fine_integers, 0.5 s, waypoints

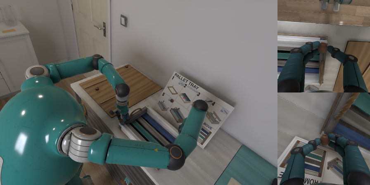R 578 -405 906, -1 -1 -100, -47 88 -1, 17, tips 0 -16 145, 12 18 146, -12 19 147. L 355 -89 905, 0 0 -100, -1 100 0, 18, tips 0 18 145, 12 -17 147, -12 -18 147. Base. Camera -51 -575 1683, 55 51 -66, 74 -67 10
57794,-40535,90550,7601,-30380,154,1722,0,-1590,14485,1152,1827,14605,-1151,1856,14714,35474,-8923,90480,-89,31400,-73,1788,0,1757,14474,1152,-1722,14658,-1152,-1760,14700,0,0,0

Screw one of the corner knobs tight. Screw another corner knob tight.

57832,-40670,90488,8052,-30265,190,3378,0,-2559,14485,1151,2692,14625,-1151,2528,14612,35273,-8949,90487,-10088,29778,110,3361,0,2517,14470,1152,-2642,14666,-1152,-2629,14642,-67,-6,0
